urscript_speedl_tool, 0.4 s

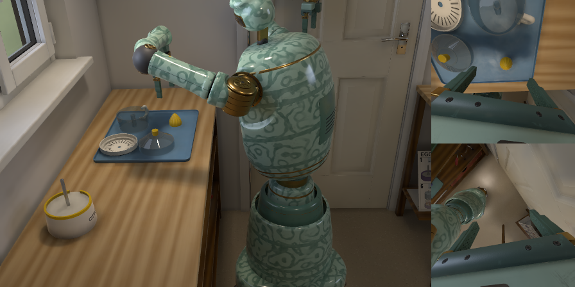R 385 547 1954, 0 100 0, 47 0 88, 110. L -231 682 1668, 1 100 0, 31 -1 95, 110. Base. Camera 1651, -2 49 87, 100 5 0

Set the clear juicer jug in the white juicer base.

speedl(in_tool([0.000, 0.000, 0.000, 0.00, 0.00, 0.00]), a=5) # right
rq_move(0) # right
speedl(in_tool([0.201, -0.063, 0.091, -0.01, -0.01, -0.17]), a=5) # left
rq_move(0) # left
set_base([0.000, 0.000, 0.000])
